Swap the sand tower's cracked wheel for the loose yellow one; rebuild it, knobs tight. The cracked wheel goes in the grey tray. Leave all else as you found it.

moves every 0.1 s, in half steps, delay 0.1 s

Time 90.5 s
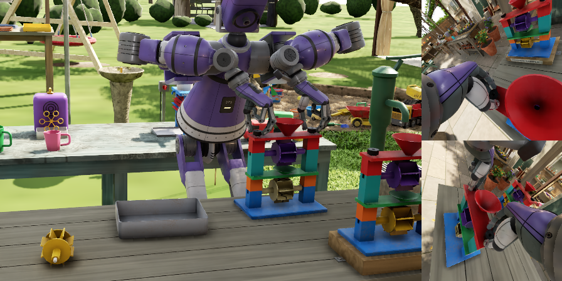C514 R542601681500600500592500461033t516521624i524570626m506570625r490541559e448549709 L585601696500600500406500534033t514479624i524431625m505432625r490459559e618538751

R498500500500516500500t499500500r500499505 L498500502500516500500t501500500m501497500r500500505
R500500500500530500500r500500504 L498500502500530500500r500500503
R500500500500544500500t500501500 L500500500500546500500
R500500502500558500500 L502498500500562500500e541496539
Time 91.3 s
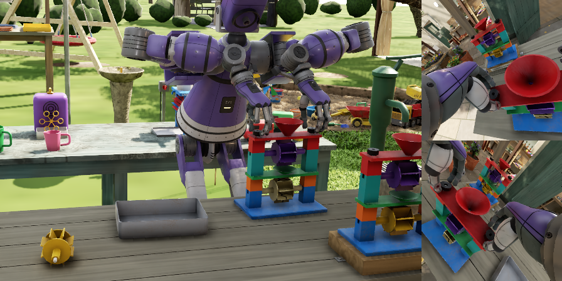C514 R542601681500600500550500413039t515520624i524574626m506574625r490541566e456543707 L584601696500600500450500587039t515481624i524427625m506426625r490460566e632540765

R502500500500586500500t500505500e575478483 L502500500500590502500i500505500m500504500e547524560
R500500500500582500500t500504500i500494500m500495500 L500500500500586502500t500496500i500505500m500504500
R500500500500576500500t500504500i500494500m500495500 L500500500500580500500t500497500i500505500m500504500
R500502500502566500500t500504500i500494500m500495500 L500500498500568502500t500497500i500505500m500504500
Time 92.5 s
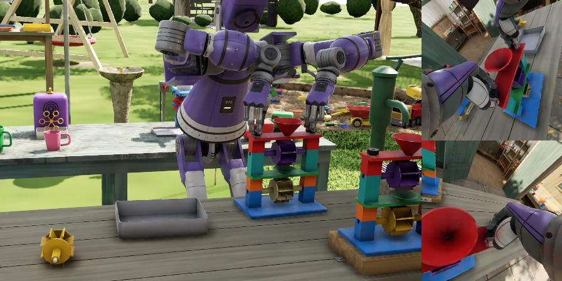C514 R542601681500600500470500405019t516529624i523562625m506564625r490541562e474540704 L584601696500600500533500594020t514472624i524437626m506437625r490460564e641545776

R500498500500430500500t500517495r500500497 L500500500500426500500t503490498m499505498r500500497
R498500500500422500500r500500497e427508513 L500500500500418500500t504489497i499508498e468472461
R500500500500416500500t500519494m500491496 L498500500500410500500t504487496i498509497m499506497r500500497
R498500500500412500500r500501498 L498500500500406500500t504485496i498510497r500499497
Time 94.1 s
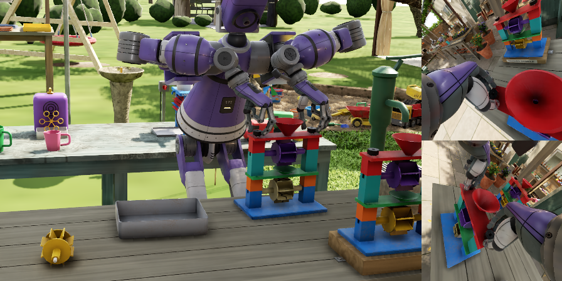C514 R542601681500600500585500448036t516520624i524571625m506572625r490541560e448546710 L584601696500600500413500549036t514480624i524428626m506429625r490460561e622537755

R500500502502568500500 L502500500500572500500r500500504
R500500500500578500500e540474490 L500500500500582500500e554508555
R502500498500586500500t500504500i500497500m501497500r500500501 L500500502500588500500t500497501i500504500m501503500
R502500500500588500500t500506500i500495500m501495500 L502500502500590500500t500496501i500506500m501505500
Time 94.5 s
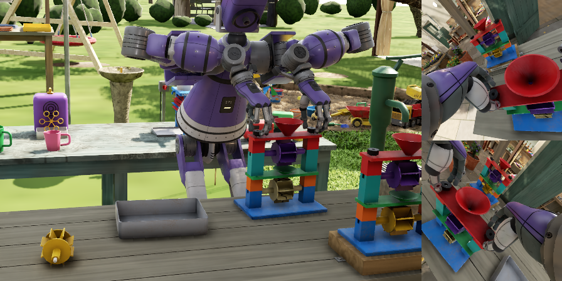C514 R542601681500600500550500413039t515520625i524574625m506574625r490541565e456542708 L584601696500600500450500587038t515480624i524426626m506426626r490460566e632539765

R502500500500588500500t499506500i500495500m500495500e577478484 L502500500500590502500t500496500i500506500m500505500e548524558
R500500500500584500500t499505500i500495500m500495500 L500500498500588502500t500494500i500506500m500505500
R500500500500576500500t500504500i500495500m500495500 L500500498500578502500t500495500i500506500m500506500
R500502500500566502500t500505500i500495500m500495500e564492494 L500500500500566502500t500495500i500507500m500506500
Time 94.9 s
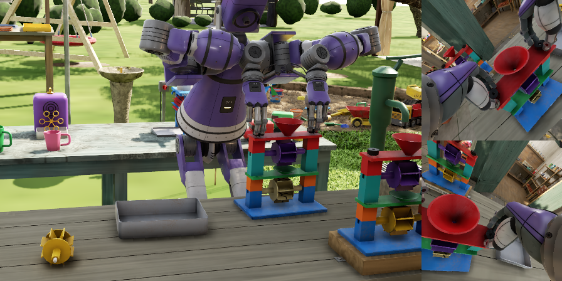C514 R542601681501600500492500400026t515527625i524567625m506567625r490541566e471539705 L584601696500600500510500599025t515474625i524434626m506433626r490460566e640544775

R500500500500554502500t500505500i500494500m500498500 L500500500498556502500t500500499i500507500m500506500e510514514
R500500500500538500500t501501500i499499500 L502500500498540500500t500496499i499503499m500502499
R500500500500522500500t502508498i499497499m500496498 L500500500500524500500t500488497i498505498m500504498r500500498
R500502500502504500500t503515496i498494498m499493497r500500497 L500500500500506500500t500481495i498508497m499507497r500500497
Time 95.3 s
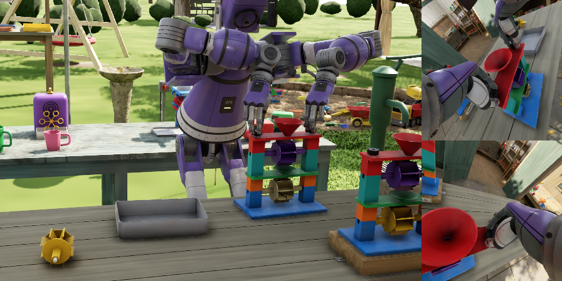C514 R542601681500600500459500409022t514527625i524564626m507566626r490541566e479538704 L584601696500600499544501590021t516474624i524437626m506437626r490460566e641546777

R500500500500488500500 L500500500500490500500t500480494i499510496m499508496r500500497
R500500500500472500500i499492498m500493498r500500497 L500500500500470500500t500480494m500509496r500500497
R500500500500456500500r500500497 L500500500502454500500i498510497r500500497
R500500500500442500500t502514496 L500498500500438500500t502481494r500500497
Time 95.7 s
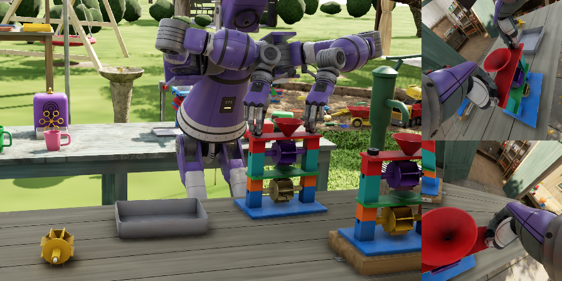C514 R542601681500600500469500405020t515529625i524564626m506564625r490541562e474539705 L584601696500600500533500594019t514471624i524439625m506436625r490460562e641545776

R500500500500430500500t501515496r500500497e436504508 L500498500500428500500m499510496r500500497e476472474
R500500500500420500500 L500500500500418500500
R500500500500416500500r500501497 L500500500500412500500t504481494r500499498
R500500500500414500500t500516495i498491497m499493498e427520517 L500500500500408500500e449476439
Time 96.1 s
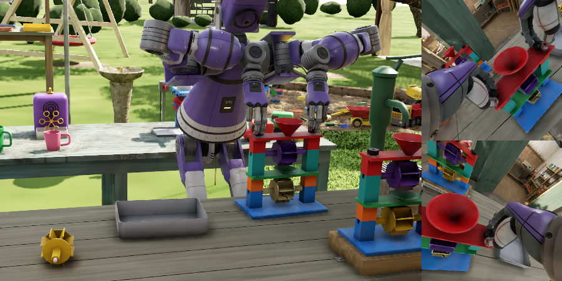C514 R542601681500600500520500402020t516529625i524564626m507564625r490541559e460541706 L585601696500600500482500598019t514471624i524438626m506436625r490460558e635540769

R500500500500412500500t501518494i498490497m499492497 L498500500500406500500
R498500500500418500500t501519494i498489497r499501499 L498500500500414500500r500499499e439480440
R500500500500424498500r499501499 L498500500502420500500
R500500500500434498500t500519494 L498500500502430500500
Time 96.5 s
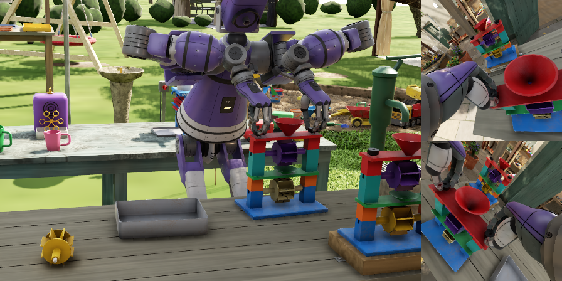C514 R542601681499600500572500431019t515530624i523564626m506563625r490542557e449546709 L585601696500600499427501568019t514471624i524438626m506436625r490458557e624536757

R500500500500446500500t500514496i499491498m500494498e490510502 L498500500502444500500t503486496i499507497m500508497r500499499
R500500500500460500500t500505499i500497499m500498499 L498500502500460500500t501495499i500503499m500503499r499500500
R500500500500476500500t500499500i500501500m500501500 L498500502500474500500t500501500i500499500m500499500r500501500
R500500500500488500500i500502500 Lt500501500m500499500r500501501
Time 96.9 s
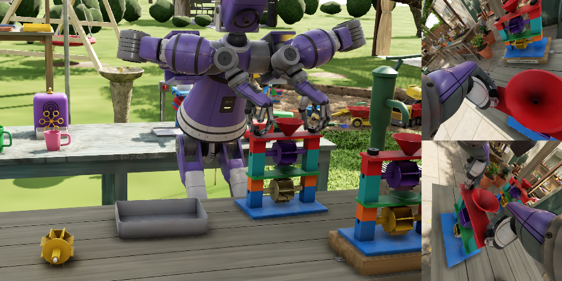C514 R542601681500600500591500459020t515529625i524565626m506564625r489543556e448548710 L585601696501600499408501538020t514472624i524438626m506435626r490458556e618537752

Rt500499500i500502500m500502500 L498500500502496502500t500502500i499498500m500499500
Rt500498500i500502500m500503500 Lt500503500i499498500m500499500
Rt500495500i500505500m500506500r500499502 Lt500506500i500493500m500495499r500500501
Rt500492500i500507500m500508500r500499505 Lt501507500i500489499m500491499r500501505
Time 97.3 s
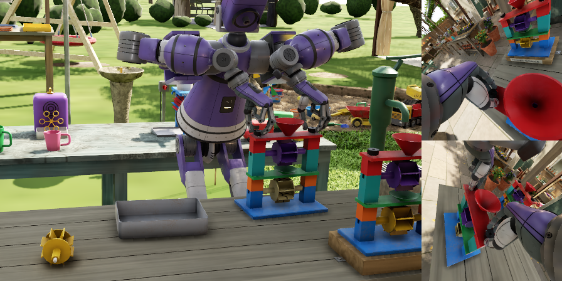C514 R542601681500600500593500462026t515526625i524568626m506567625r489543556e448548709 L584601696500600500406500535026t514474624i523434626m506433626r490458557e618537751

R500500500500506500500t500494500r500499505 L500500500500506500500t501505500i500492499m500493499r500501506
R500500500500512500500r500499506 L502500500500512500500i500497500m500497500r500501506
R500500502500524500500m501501500r501499505 L502498500500526500500r500500504
R500500502500538500500 L500500502500540500500
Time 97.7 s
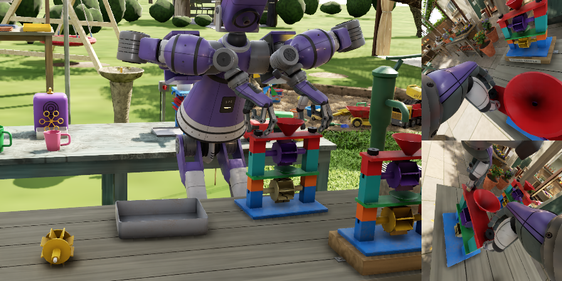C514 R542601681500600500590500457039t515520625i524574626m506574625r490541563e448547710 L585601696500600500408500540039t515480624i524426625m506425625r490460564e619537753

R500500500500554500500 L500500500500556500500m500501500e537498534
R500500500500566500500r500500501e525474496 L500500500500570500500r500500501
R500500500500574500500 L502500500500580500500
R502498500500580500500t500502500i500496500m500499500 L500500500500584502500t500499500i500502500e557514560
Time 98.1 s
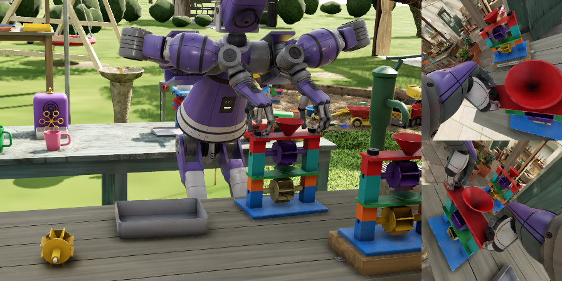C514 R542601681500600500566500425039t515520625i524574626m507574625r490540566e452543709 L584601696500600501433500575039t515480624i524426626m506426625r490460566e628537761

R502500500500586500500t500506500i500492500m500495500 L500500500500590502500t500495500i500506500m500505500
R502500500500588500500e577476484 L500498500498590500500
R502500500500584500500t500506500i500492499m500495500 L502500500498586500500t500496500i500506500m500505500
R500500500500578502500t500505500i500492499m500495500 L502500500500580502500t500497500i500506500m500505500
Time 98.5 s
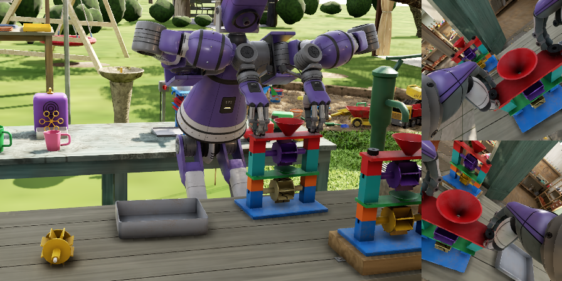C514 R542601681501600500512500401028t515525625i524567626m507569625r490540566e466539706 L584601696501600500490500600030t515476624i524432626m506431625r490460566e638542773

R500502500502568502500t500505500m500495500e568490492 L500500500500572502500t500497500i500506500m500505500e520518527
R500502502502558500500t500501500i500499500m500495500 L500500498500562502500t500496500i500506500m500505500
R498500502500542500500t500502499i499498499m500499499 L500500500500544500500t500496500i500506500m500505500
R498502502500528500500t501510497i499494498m499496498r500500499 L500500500500528500500t500501500m500505500
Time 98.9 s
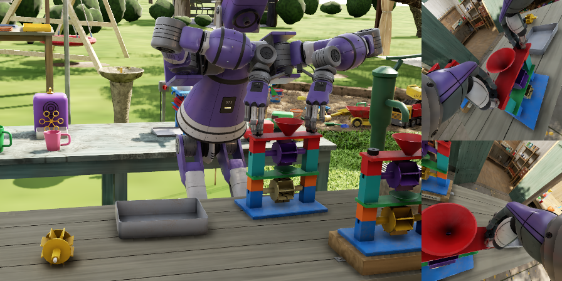C514 R542601681500600500467500406022t515527625i525563626m507565626r490540566e477538705 L584601696500600500537500593021t516474624i524438626m506436625r490460566e641545777

R500502500500508500500t502516495i498490497m499494497r500500497 L500500500500510500500t499497500i500503499m500501500
R500500500500492500500t502515496i498492498 L502502500500494500500t500489498i499506498m500503498r500500498
R500500500500476500500r500500497 L502502500500474500500t500482495i498508497m500506497r500500497
R500500500500462500500r500500497 L500500500500458500500t500480494i498510496m500508496r500500497e491478495
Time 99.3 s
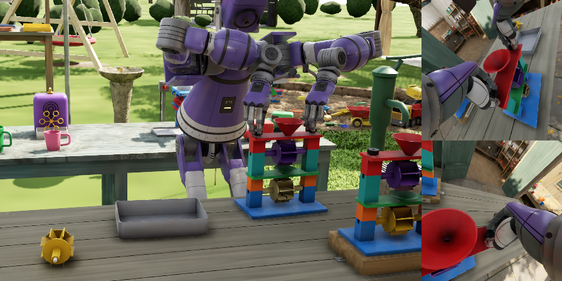C514 R542601681500600500464500407019t515529624i524562626m506564625r490540563e476538705 L584601696500600500541500591020t516473625i524439626m506437625r490460565e641545777

R498500500500446500500t501513497i499492498r500500497e450498506 L500500500500444500500t501480494i498512496m499510496r500500497
R498500500500434500500t500513497r500500497 L500500500500432500500r500500497
R500500500500424500500t500515496i499491497r500500497 L500500500502420500500r500500497
R500500500500416500500t499517495i498490497m500494498 L500500500502412500500r500500497
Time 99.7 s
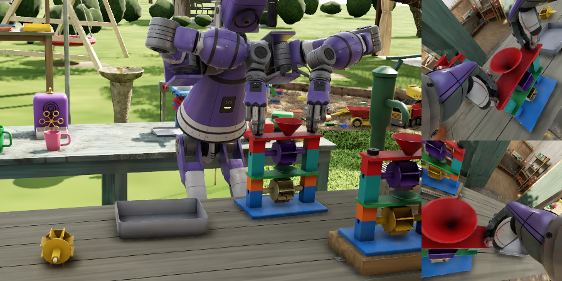C514 R542601681500600500503500400019t516529625i524562626m506564625r490540559e465539706 L584601696500600500500500600018t515472624i525440626m506437625r490459561e637540772

R498500500500412500500t500519494i498489497m500493498r500501498e425520517 L500500500500406500500e448474441
R498500500500414500500 L500500500500408500500t503481494r500499497
R498500498500418500500i498489496 L500500502500412500500
R498500498500420500500t500517495i498490496r500501499 L498500500500416498500t503482495i498509497e440488442
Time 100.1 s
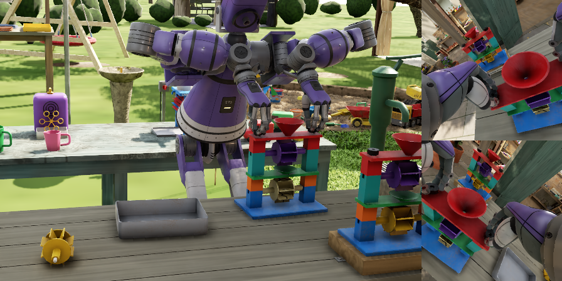C514 R542601681499600500560500420019t515529624i524562626m506564625r490541557e452544709 L585601696499600500440500580018t515472624i525441626m506437625r490459557e627537760

R498500498500432498500t500508498i499496499m500497499 L498500500500428498500t501492499i499504499m500504499r500500501
R500500498500442498500t500499500i500500501m500501500r500499500 L498500500502438500500t499500500i500499500m500499500
R500500498500458498500i500501500m500501500r500499501 L500502500502456500500t500501500m500499500r500501501
R500500500500472500500t499499500i500501500m500502500e498506500 L500502500500472500500t501502500i500499500m500499500
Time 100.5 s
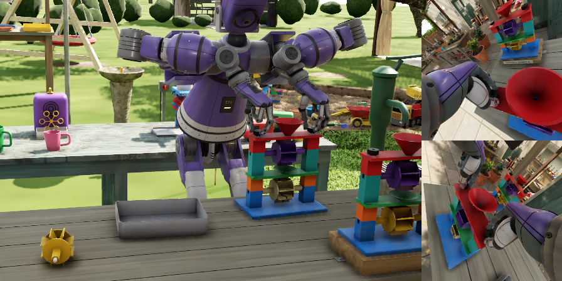C514 R542601681500600500589500454022t516527625i524563626m506565625r490541557e448547710 L585600696500600500409500542021t514473625i525439626m506435626r490459558e618536752

R500500500500490500500t499499500i500502500m500503500 L500502502500490500500t501502500i500498500m500499500
R500500500500506500500t499497500i500504500m500504500 L500500502500506500500t501503500i500496500m500497500
R500500500502524500500t499491499i499511499m500508500r500499504 L500500500500526500500t500508499i499485499m500490499r500500504e514494514
R500500500500538500500i499509499m500506500r500499506 L500498498500542500500t500506500i499486499r500501505
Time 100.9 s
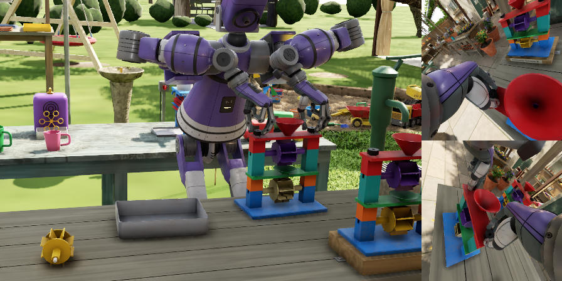C514 R542601681500600500591500458028t516525625i524567626m506569625r490541557e448547710 L584601696500600500408500538027t515476625i525436626m506433626r490460558e619536753

R502500500500554500500t500496500r500499506e512476500 L500500500500556500500t500503500i499492500m500495500r500500506
R502500502500566500500i500501500r500500504 L500500500500570500500i500499500r500500504
R500498500500576500500m501500500r500500503 L502500500500580500500i500502500m500501500r500500503e556510553
R500500500500582500500t500502500i500499500m501499500 L502500500500586502500t500497500m500501500r500500502
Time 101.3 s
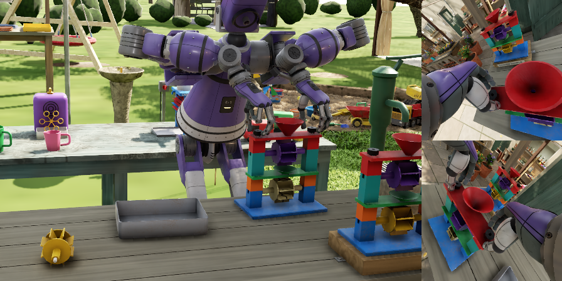C514 R542601681500600500567500426040t515519624i524575625m506574625r490540564e452542709 L584601696501600500433500574041t515481625i524425625m506425625r490460565e628537761

R502500500500586500500t500506500i500495500m500495500e565474486 L500500502500590502500t500494500i500505500m500505500e559518564
R502500500500588500500i500495500m500495500 L500500502500592500500i500505500
R502500500500584500500t500505500i500495500m500495500 L502500500500586500500t500495500i500505500m500505500
R500500500502580500500t500504500i500495500m500495500e577484490 L502500498500582502500t500495500i500505500m500505500
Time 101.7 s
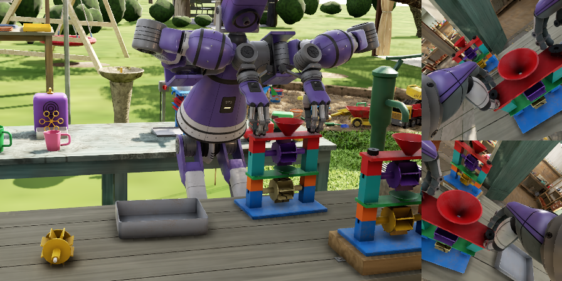C514 R542600681500600500512499401030t515524624i524570625m506569625r490540566e466538706 L584601696501600500490500599030t515475625i524430625m506430625r490460566e638541773

R500502500502568500500t500504500i500495500m500495500 L500500498500572502500t500498500i500505500m500505500
R500500500500558502500t500504500i500495500m500495500 L500498498500562502500t500501500i500505500m500505500
R500500500500542502500t500499500i500495500m500495500 L500500498500544502500i500505500m500505500e505506507
R500502500500526500500i500495500m500499500 L500500498500528502500i500505500m500505500
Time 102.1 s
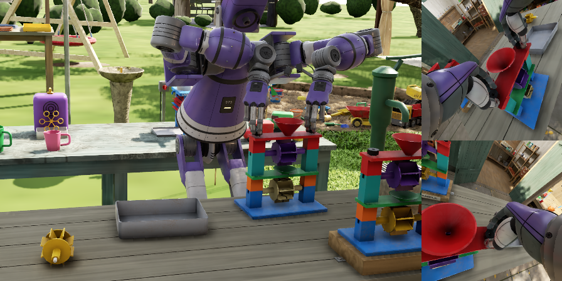C514 R542600681500600500467500406023t514526625i524564626m506564626r490540566e477537705 L584600696500600500537500593024t515475625i524436625m506436626r490460566e641545777

R500502500500508500500t501507498i500498499m500497498 L500500500500510500500i500501500m500506500
R500502502500494500500t501515497i499495498m500494497r500501498 L500500500500494500500t500496499i499501499m500501499
R500500502500476500500t502519495i499493497m499492496r500500497 L500500502500474500500t500488498i499504499m500503498r500500498
R500500500500460500500t501513497i499494498m499493498 L500502502500458500500t501484496i499507498m500506497r500500497
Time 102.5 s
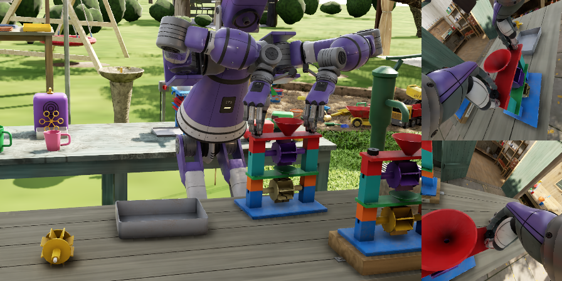C514 R542601681500600500463500407020t515528624i524563625m507563625r490541565e477537705 L585601696499600500541500591022t515475625i524438625m506439626r490460566e641544777

R500500500500446500500r500500497e450498506 L500500500500442498500i499508498m500507497r500500497
R500500500500436500500r500500497 L500500500500432500500t503485497i499509498m500508497r500500497
R500500500500426500500m500493497r500500497 L500500500500422500500t503484496i498509497r500500497
R500500500500416500500t500514496i499493498r500500497e421518512 L498500500500412500500t503483495i498509497m499509496r500500497e459472451
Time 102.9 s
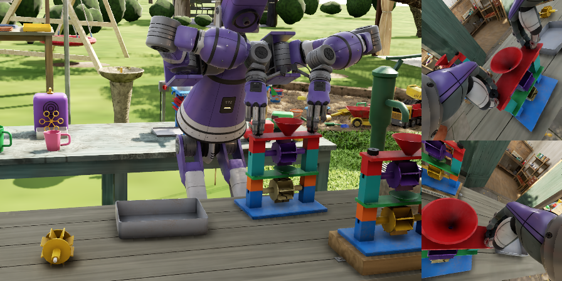C514 R542601681500600500503500400019t516528624i524562625m506563625r490540561e465538706 L585601696500600500500500600019t514473625i525439626m507439625r490460562e638541773

R498500500500412500500 L498500500502406500500t504481495i498510497m499510496r500500497
R498500500500412500500t499513496i499494498r500501497 L498500500500406500500t504480494i498510497r500499497e439472436
R500500500500418500500t499514496 L498500500500412500500r500499497
R500500500500422498500t499516496i499493498m500492497 L498500500500416500500t505480494
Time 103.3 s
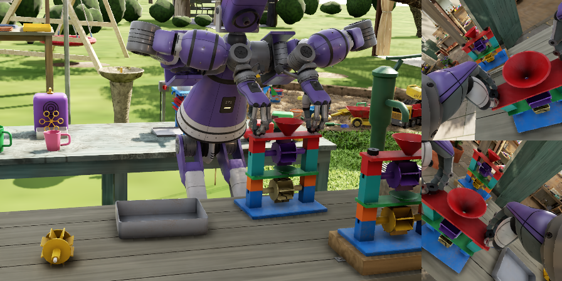C514 R542601681499600500560500420019t515528624i524562625m506563625r490541557e452543709 L585601696500600499439500580019t513473624i524439626m506439625r490459558e627535761

R498500498500432498500t500518495i499492498m500491497r499501499e474516508 L498500500502428500500r500499498e447496451
R498500498500442500500t500514496i499494498m500493497 L496500499502440500500t505482495i498509497m500509496r500499499
R500500498500458500500t500506498i499498499m500497499r500501500 L496502499502456500500t502492499i499504499m500504499
R502500500500472500500t500499500i500501500m499500500r501499501 L498502500502470500500t499500500i500501500m500499500r500501501
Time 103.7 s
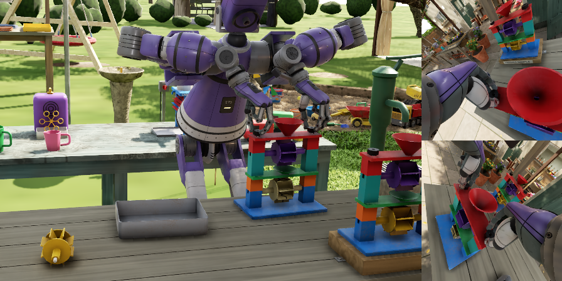C514 R542601681500600500589500454019t515528624i524562625m506563625r489542556e448546710 L585601696500600499410500543019t514473624i524439626m506439625r490458556e618535753

R500500500500484500500m500501500 L498500500502484500500t499501500i500499500
Rt500499500i500502500m500502500r500499500 Lt500501500i500498500m500499500
R500500500t500499500i500503500m500503500 Lt501502500i500498500m500498500
Rt500497500i500504500m500504500 L498502500500500500500t501504500i500496500m500497500
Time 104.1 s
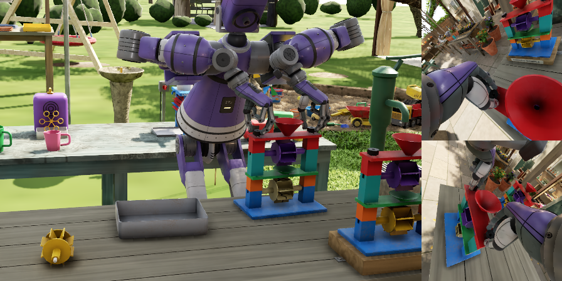C514 R542601681500600500593500463024t515525625i524564625m506565625r490541557e448547710 L585600696500600500406500533023t513475625i524437626m506437626r490459557e617535751

Rt500492500i500509500m500509500r500499504 Lt501508499i500488499m500488499r500501504
Rt500494500r500499506 Lt501505499i499490499r500501506
R500500500500504500500t500497500r500499506 L500500500500504500500t501502500i499494500m500493500r500501506
R500500500500510500500r500500505 L500500502500510500500m500499500r500500505
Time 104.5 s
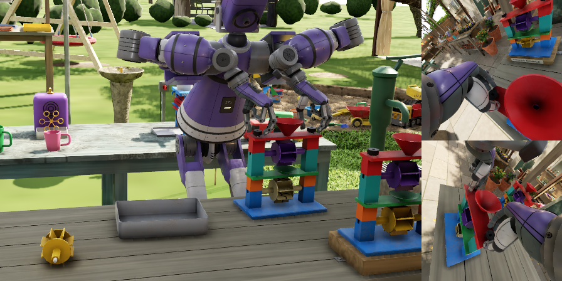C514 R542601681500600500593500463039t515519625i524572625m506573625r490540561e448547710 L584601696500600500406500533040t514481624i524426625m506426625r490460562e617536751

R498500500500520500500 L500500502500520500500e510492512
R498500500500534500500r500501502 L500500502500536500500t501499500
R500500500500548500500 L500500500500552500500
R502500502500562500500r500500501e521476497 L500500500500566502500
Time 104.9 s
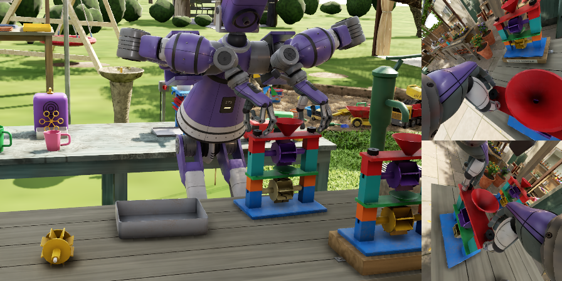C514 R542601681500600500584500446039t515519625i524573625m506574625r490540565e448545710 L584601696500600500414500551040t515481624i524426626m506426625r490460565e621535755

R502500502500572500500 L500500500500576502500
R502500500500582500500 L502500500500586500500e558512558
R500500500500586500500t500506500i500496501m500495500 L502500500500590500500t500495500i500506500m500505500r500500501
R500498498500588500500e573474485 L500500500500590500500
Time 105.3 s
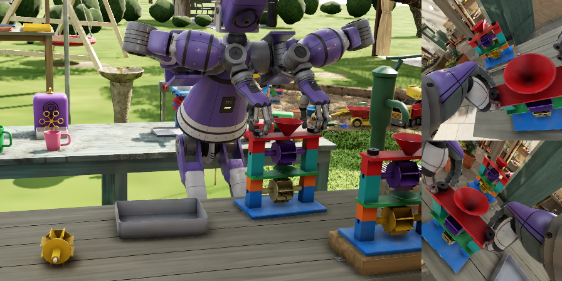C514 R542601681500600500546500411039t515520625i524573625m506574625r490540566e457540708 L584601696500600500454500589039t515480624i524426626m506426625r490460566e632537766

R502500500500586500500t500505500i500495500m500495500 L500500500500590502500i500506500m500505500
R502500500500580500500t500505500i500493500m500495500e578480490 L502500500500584502500t500496500i500507500m500505500e534522544
R500502500502572500500t500504500i500493500m500495500 L502500500500574502500t500496500i500506500m500505500
R500500500502562500500t500505500i500494500m501495500 L500500500500562500500t500496500i500507499m500505500
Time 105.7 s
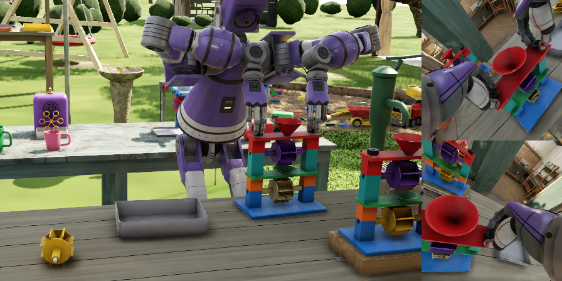C514 R542600681501600500489500401024t515527625i524566626m506567626r490540566e472536706 L584601696500600500514500599025t515475624i524435626m506433625r490460566e640542775

R500502502500548502500t500500499i500498500m501495500 L500500500500550500500t500495500i500502499m500505500
R500500502500530502500t501503499i499496499m500498499 L500500500500534500500t500501500m500505500
R500500502500514500500t502511498i499493498m499495498r500500498 Lt500496499i499504499m500501499
R500500500500498500500t503518495i498490497m499492496r500500497 L500502500500498500500t500489497i499508498m500503498r500499498
